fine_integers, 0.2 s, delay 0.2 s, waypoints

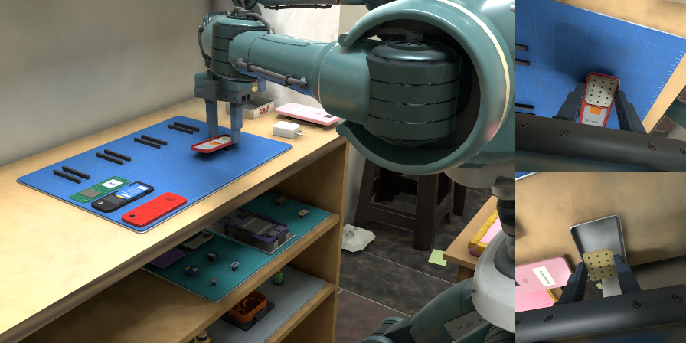R 623 -307 70, 0 -10 -100, 100 -4 0, 40. L 533 -81 33, -7 7 -99, -100 1 7, 46. Base. Camera -154 793 458, 52 -75 -41, -82 -57 1
62320,-30677,6951,22202,21241,-1079,4034,53307,-8079,3288,-22055,22262,1570,4645,0,0,0

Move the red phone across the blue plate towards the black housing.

62362,-30646,7002,22146,21377,-1007,3777,53229,-4098,4919,-22167,22273,266,4250,-50,-18,-4
